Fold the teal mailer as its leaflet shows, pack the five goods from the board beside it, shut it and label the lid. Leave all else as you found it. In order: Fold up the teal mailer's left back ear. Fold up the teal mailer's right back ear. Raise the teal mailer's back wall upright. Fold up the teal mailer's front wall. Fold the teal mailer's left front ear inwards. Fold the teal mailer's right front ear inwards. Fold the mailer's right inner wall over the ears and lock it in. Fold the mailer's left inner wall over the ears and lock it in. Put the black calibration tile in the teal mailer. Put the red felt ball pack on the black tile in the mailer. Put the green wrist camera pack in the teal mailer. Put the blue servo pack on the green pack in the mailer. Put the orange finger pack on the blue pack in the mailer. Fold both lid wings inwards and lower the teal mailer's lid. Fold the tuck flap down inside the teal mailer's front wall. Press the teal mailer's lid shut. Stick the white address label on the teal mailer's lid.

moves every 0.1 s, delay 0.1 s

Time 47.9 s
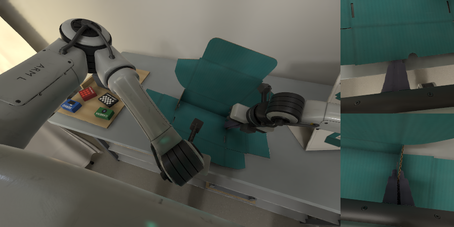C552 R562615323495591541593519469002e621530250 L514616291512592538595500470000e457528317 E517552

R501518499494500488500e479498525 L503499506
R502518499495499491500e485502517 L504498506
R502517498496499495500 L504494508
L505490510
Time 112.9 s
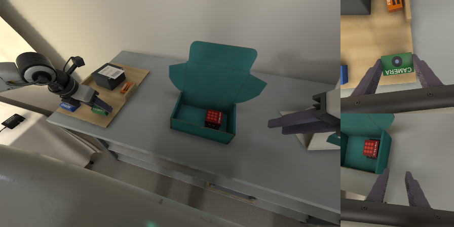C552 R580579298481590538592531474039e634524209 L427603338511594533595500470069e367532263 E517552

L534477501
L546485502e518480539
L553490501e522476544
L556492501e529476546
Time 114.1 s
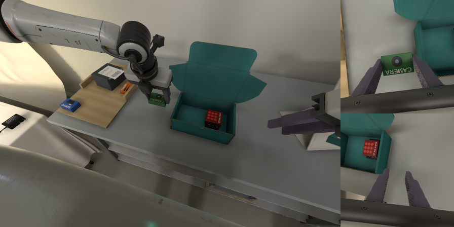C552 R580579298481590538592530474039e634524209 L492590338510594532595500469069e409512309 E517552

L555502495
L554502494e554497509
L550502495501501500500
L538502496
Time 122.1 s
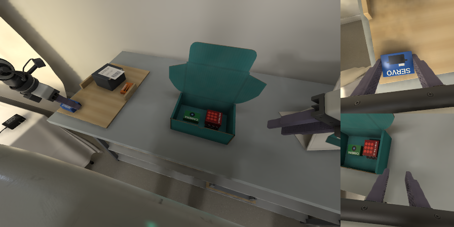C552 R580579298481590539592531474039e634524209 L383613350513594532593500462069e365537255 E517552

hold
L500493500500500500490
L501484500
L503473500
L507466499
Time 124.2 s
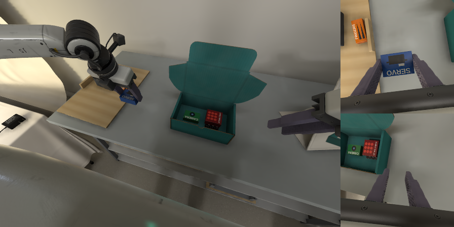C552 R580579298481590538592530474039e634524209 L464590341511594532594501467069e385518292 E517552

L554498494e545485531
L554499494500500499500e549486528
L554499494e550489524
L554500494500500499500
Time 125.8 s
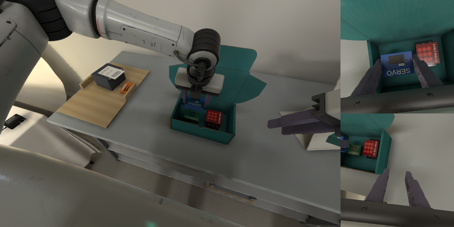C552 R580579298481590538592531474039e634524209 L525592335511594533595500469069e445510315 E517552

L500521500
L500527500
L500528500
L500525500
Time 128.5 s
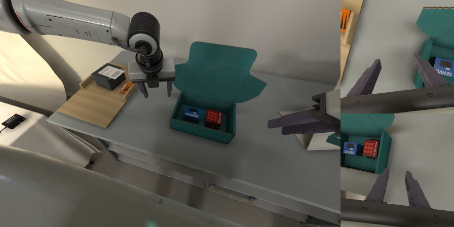C552 R580579298481590539592531474039e634524208 L486587342500594533600497509079e413509309 E517552

L465501522498477500500e490503496
L468501524498474499504e495502498
L471502526498473499500
L473502526497473499504
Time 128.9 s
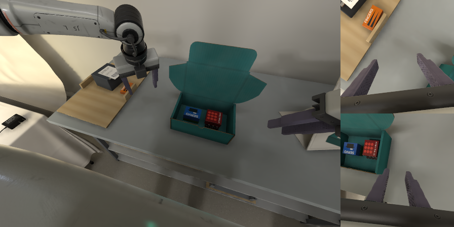C552 R580579298481590539592531474039e634524208 L470588352491595529591496542093e407510307 E517552

L475502527497473499500
L477501528498473498503
L478502529498473499500
L478502530498473499500
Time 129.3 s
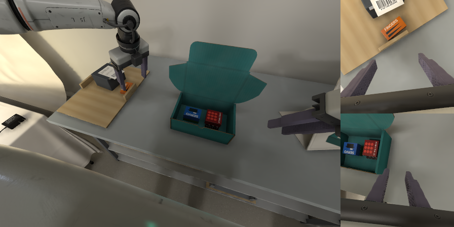C552 R580579298481590539592531474039e634524208 L459588364483597519566497575100e409512309 E517552

L480502529498474499500
L481502527498476499500
L486502520499483499500
L491501513500489500503
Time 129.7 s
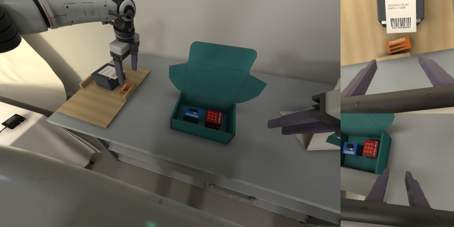C552 R580579298481590539592530474039e634524209 L450589376480598507531500595100e418516313 E517552

L495499507
L499500502501499500500
L500500500
hold
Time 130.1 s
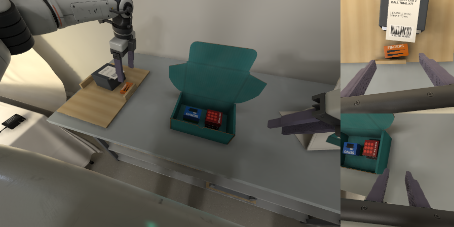C552 R580579298481590539592531474039e634524209 L448590379480598504521500598103e420517314 E517552

L500500501500500500500
hold
hold
hold
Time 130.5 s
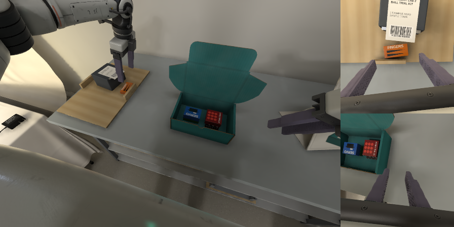C552 R580579298481590538592531474039e634524209 L448590380480598504521500598103e420517314 E517552

L499504500500500500497
L497510500500501500500
L495518500
L493525501500501500500
L493529502500501500500
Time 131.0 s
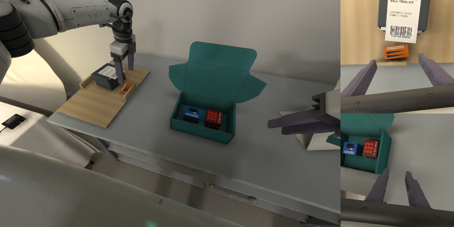C552 R580579298481590539592531474039e634524209 L447594380480598505522500597100e420519314 E517552

L493530502
L494528501e500510501
L495525501e501508501
L496519501
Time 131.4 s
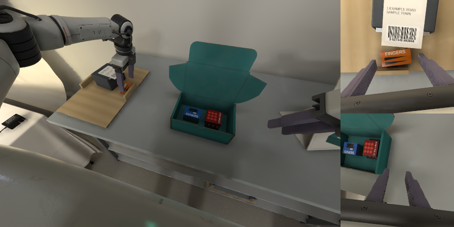C552 R580579298481590539592531474039e634524208 L444607380480598504523500597100e419524315 E517552

L497512501
L498506500
hold
hold
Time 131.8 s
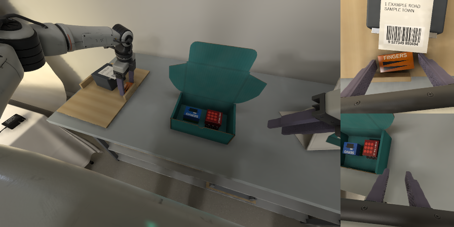C552 R580579298481590538592531474039e634524208 L442613380480598505523500597100e420527315 E517552

L500499501500500500472
hold
L501500500
hold
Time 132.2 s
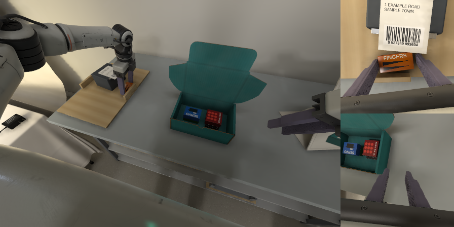C552 R580579298481590539592531474039e634524209 L442612381480598505523500597079e420527315 E517552

hold
hold
L500500500500500500492
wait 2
L500496500
L500491500
L499482500
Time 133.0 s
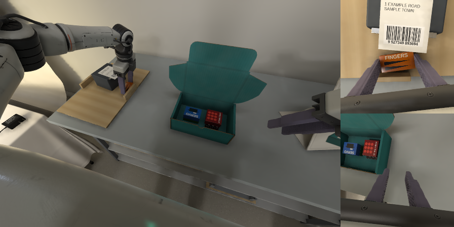C552 R580579298481590538592531474039e634524208 L443612381480598505523500597078e420526315 E517552

L500476499
L507472496
L514471492500501500500
L520473486500504500500
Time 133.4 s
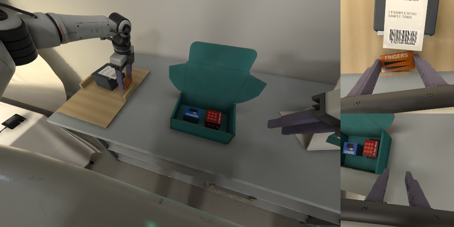C552 R580579298481590538592531474039e634524209 L444602380480598505523500597078e418522314 E517552

L523479480500509500500
L523486475499517500500
L522492472499523500500
L522495470499525500500
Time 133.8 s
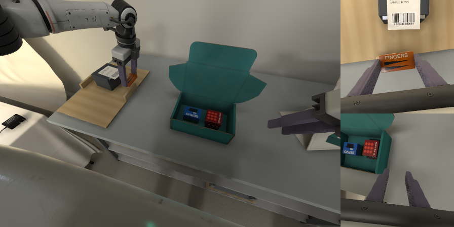C552 R580579298481590538592531474039e634524209 L453593372481598508537500593078e415516312 E517552

L522496470499526500500
L522496470499526500500
L522496471499526500500e493493495
L524496472499526500500e497493497
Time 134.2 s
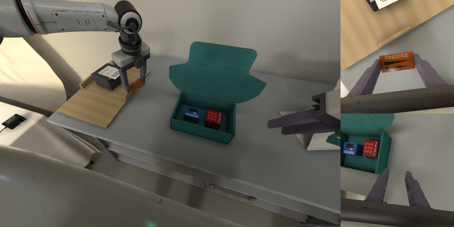C552 R580579298481590538592531474039e634524209 L463591359485598515570500571078e410514309 E517552

L527497473499525500500e500495499
L530498475500525499500
L533499477499524500500
L538500480499522500500
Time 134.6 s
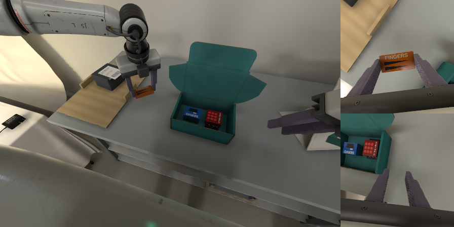C552 R580579298481590538592531474039e634524209 L474590347492598520592500539078e410511309 E517552

L542501483500519500500
L545502486500518499500
L549503489500519499500e535498509
L551504491500519500500
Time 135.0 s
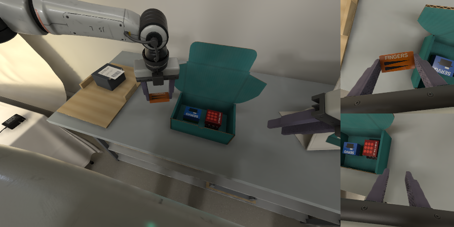C552 R580579298481590538592530474039e634524209 L492590339498598521600500509078e420511313 E517552

L552503491500518500500
L550503491500517499500
L545503492500516499500
L534502494500512499500
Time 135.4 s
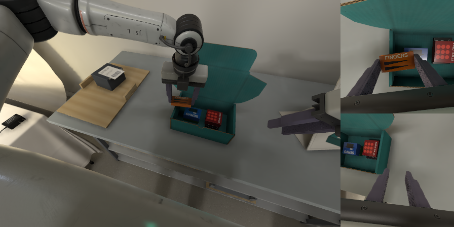C552 R580579298481590538592530474039e634524209 L514591335503598520598501481078e438512316 E517552

L522502496500508499500
L510501499
hold
hold
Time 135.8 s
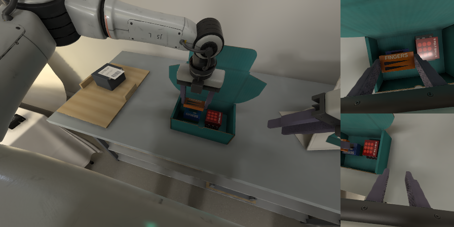C552 R580579298481590539592530474039e634524209 L525592333506598519595500469078e447513316 E517552

hold
L500506500
L500513500
L499520500
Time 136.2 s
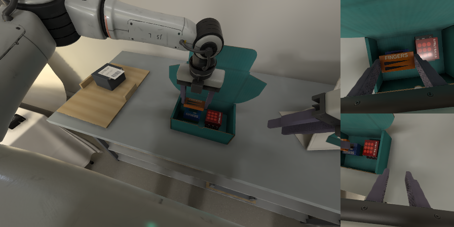C552 R580579298481590539592531474039e634524209 L525593333507598519595500469078e447514316 E517552

L499523499
L500519500
L500512500500500500511
L501505500
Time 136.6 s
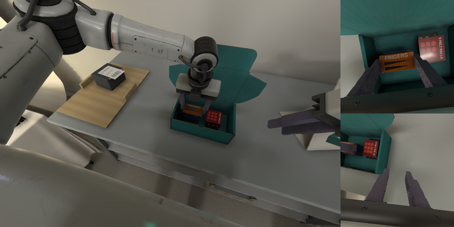C552 R580579298481590538592531474039e634524208 L525602333506598519595500469078e447518317 E517552

hold
hold
hold
hold
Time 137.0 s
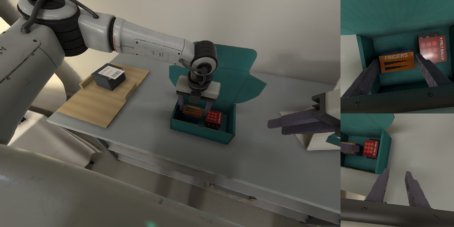C552 R580579298481590539592531474039e634524209 L525603333506598519595500469089e448519317 E517552

L499500500
hold
hold
hold
R498498503499497498503 L500493500
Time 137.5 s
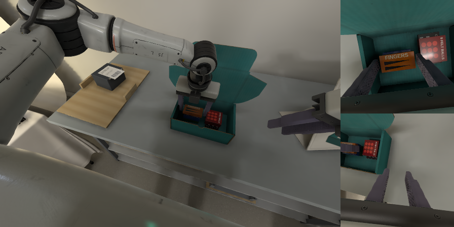C552 R580579298481590539592531474039e634524209 L525603333506598519595500469089e447519317 E517552

R496494507498492495504 L500484500500500500488e499488498
R493489514496486491500 L499472501
R491485519494481487506 L496462502500502500475
R489483523492477485500 L486459504500511503500
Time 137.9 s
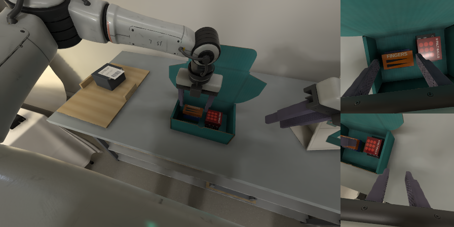C552 R578576302484594532597520488045e633521217 L524594333507598520595500468088e447514316 E517552

R488482524492476484500 L476461507499520505471
R489482524493476484500 L470464509499526507500
R491482523493475484500e469478545 L466466510499528508495
R494483523493474487500e469480538 L467468510499529508500
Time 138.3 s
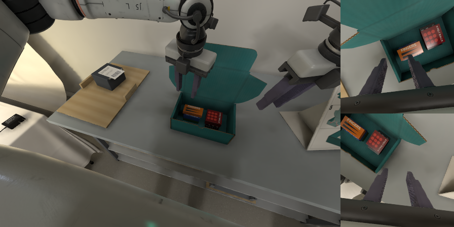C552 R574568312499599517597497523045e623512240 L514577337505598517580506441045e438507314 E517552

R496485524493473490500 L470470512499529507500
R499486524492472493500 L479474514497529507500
R502487523492472496500 L489478516496529508500
R504487523492471497500 L498483518495529509500
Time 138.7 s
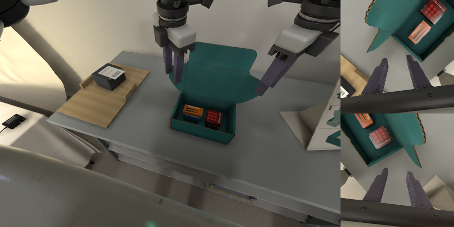C552 R572561323508600505579490561045e610506256 L503565342501599513546511412045e430504313 E517552

R505488523491471497500 L503485519495528509500
R504489523492472497500 L507487520495528508500
R504492521494475497500 L509488521495528508500
R505495515496481498500 L510490520496528507500
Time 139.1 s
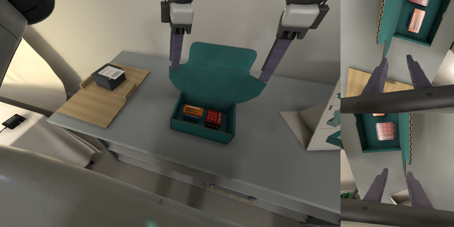C552 R574556332511599496546498589045e597504266 L504558351493600505504506400045e441503313 E517552

R504498509499487499500 L509491519497525506500
R502500505 L506495514498519504500
R501500502501498499500 L503498509500512502500
L500500505501506501500
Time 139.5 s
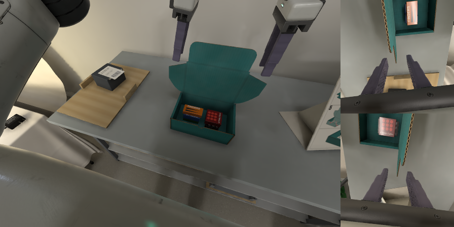C552 R575555336513599496531500595045e591504269 L507555358487599504470500405045e457504312 E517552

R499500500500500500500 L500500502
R500500500
hold
R500501500500500500491 L500501500500500500491
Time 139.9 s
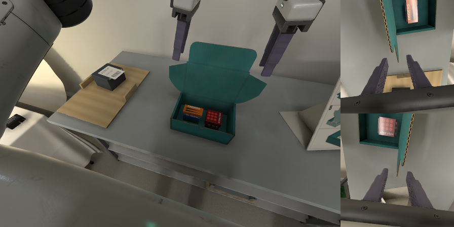C552 R575555336513599496531500595045e591504269 L508555358486599505468500405045e457504312 E517552

R500504500 L499504501
R502509500500500500484 L499509501500500500483
R503516499499500500500 L498516501
R504523499 L497523501499500500481
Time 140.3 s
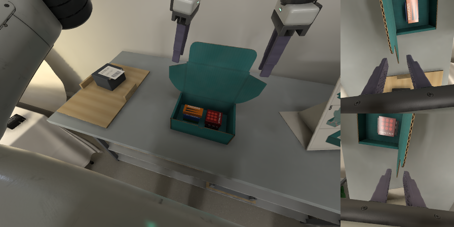C552 R576558336513599496531500595029e592505269 L507558358487599505468500405039e457505312 E517552

R504526500 L497526502
R504525500 L498526502499500500500
R503519500 L498519501
R502512499499500500497 L498512500
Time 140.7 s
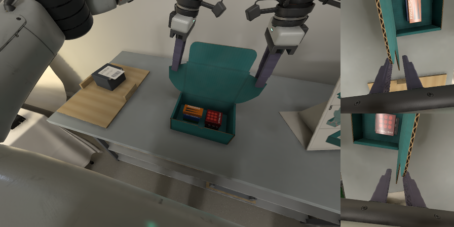C552 R577569335513599495531501595029e595510269 L506569359486599503468499405026e454509314 E517552

L499505500
R500502500
hold
R500500500500500500475 L500499500500500500474
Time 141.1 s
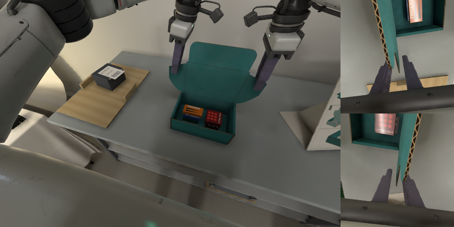C552 R578571335513599494531502595026e595512270 L506571359486599503468499405026e453511315 E517552

hold
L500500500
hold
hold
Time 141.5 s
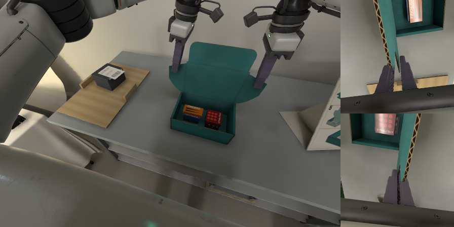C552 R578571335513599494531502595002e595512270 L506571359486599503468499405004e453511315 E517552

hold
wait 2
R499499499500503500500 L500500499500497500500
R498500498501506500500 L501500498500494500500
R497500497501510500500 L501500496501489499500
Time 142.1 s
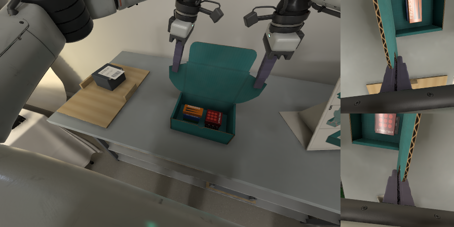C552 R578571335513599494533502594002e595512270 L506571359486599503470498405002e453511315 E517552

R495500496501514500500 L501500493501485499500
R493500495502517501500 L502501492501483499500
R492500494502518501500 L503501491501482499500
R492500495502519501500 L503501491501482498500
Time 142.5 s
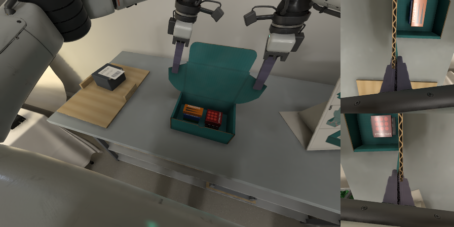C552 R577571333513599493551500586002e597512269 L505571357486599501490500401002e452511315 E517552

R491500495502519501500 L504501491501482498500
R491500495502518501500 L504501491501481498500
R491500495502518501500 L504501491501481498500e495496499
R491500495502518501500 L504501491501482498500
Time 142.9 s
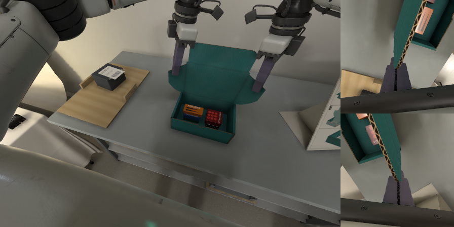C552 R575571330511599492573497569002e598511268 L505571353487599500518502402002e450510315 E517552

R491500495501518501500e502496497 L504501491501482498500
R491500495501519501500 L504501491501481498500
R491501495502519501500 L504502490501481498500
R492501494503518501500 L504502490502482497500
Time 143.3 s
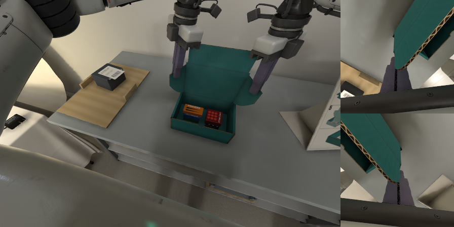C552 R572571328508599492589496546002e600510266 L506571350489599498544503410002e448509315 E517552

R492501495504518501500 L504503491503483496500
R491502495505518502500 L504503491504483496500
R491502496506518502500 L504503491504482495500
R491502496506517502500 L505503491504482495500
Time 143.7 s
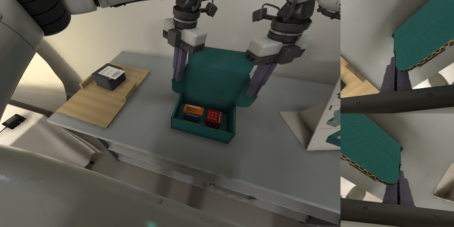C552 R569572326506600497598495520002e603510264 L507572346493600501566505425002e443508315 E517552

R491502496505517502500 L505503492503482495500
R491502495505517502500 L505504492504483495500
R491503495506517502500 L504504491504483495500
R491504494508516502500 L504505490505484494500
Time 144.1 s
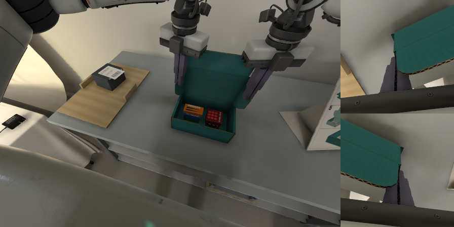C552 R565574324505600504600496493002e606510261 L509573342498600505584504446002e439507314 E517552

R492505494509515501500 L503506490507485493500
R492506493510514501500 L502507490508486493500
R493508493512513501500 L501509490509487492500
R495510492514509499500e509497488 L499511490512492493500e484495496
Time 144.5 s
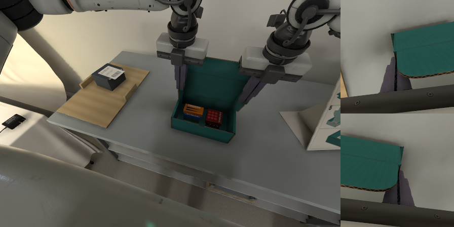C552 R561576321506598519595500468002e612509255 L510576337506598519595500470002e431506313 E517552

R496512490515504496500 L497513490515496494500
R497513489515501495500 L496514490516499494500
R498514490515500494500 L496516490516500495500
R499515491515499494500 L496516492516501496500
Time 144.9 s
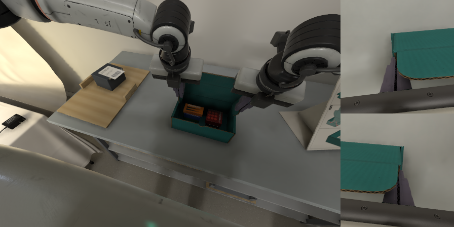C552 R559581317512591540593503464002e614508252 L510580334514591539596497474002e427505312 E517552

R499514492514499494500 L496515493515501497500
R499510495510499496500 L497511495511500497500
R499506497506499498500 L498507497506500498500e504504502
L499504499503500499500e504499500
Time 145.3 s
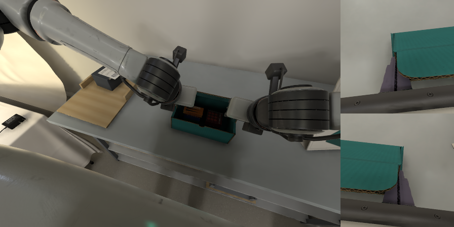C552 R558586314519579558594503466002e615512253 L508586330520580557596497471002e428507313 E517552

L500501500501500500500e502499500
L500501500
R500500500
L500501500500500500518
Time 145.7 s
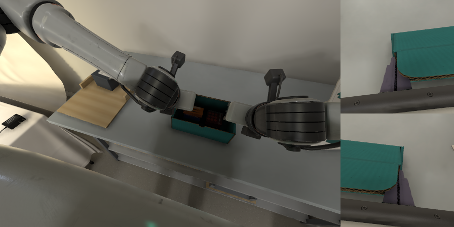C552 R558587314519578560594502467002e614513254 L508587330520578559596498471002e429507313 E517552

hold
hold
hold
L500498499
